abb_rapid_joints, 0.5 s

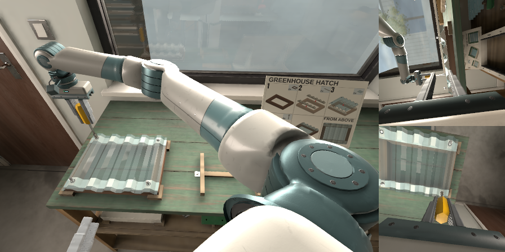R joints 83 15 -74 55 76 -97 84, 779 -140 163, 0 0 -100, 73 69 0, 28. L joints -12 32 -34 127 -138 7 -114, 440 30 68, 67 -74 1, 0 -1 -100, 40. Torso joints 713. Base. Head -45 44. Camera 113 -58 642, 51 -51 -70, -71 -71 0
T_ROB_R: MoveAbsJ [83.3,15.1,-74.1,54.7,76.4,-97.3,84.4], vmax, fine, tool0;
T_ROB_R: g_MoveTo 28.0;
T_ROB_L: MoveAbsJ [-12.4,31.9,-34.2,126.7,-137.8,7.0,-114.2], vmax, fine, tool0;
T_ROB_L: g_MoveTo 40.3;
Set_torso [713.2];
Set_base [0.0,0.0,0.0];
Set_head [-45.1,44.0];

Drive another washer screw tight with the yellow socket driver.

T_ROB_R: MoveAbsJ [84.0,15.1,-74.2,54.9,76.8,-97.8,89.0], vmax, fine, tool0;
T_ROB_R: g_MoveTo 0.0;
T_ROB_L: MoveAbsJ [-12.4,32.0,-34.2,126.7,-137.7,7.0,-114.2], vmax, fine, tool0;
Set_base [-0.1,0.0,0.0];
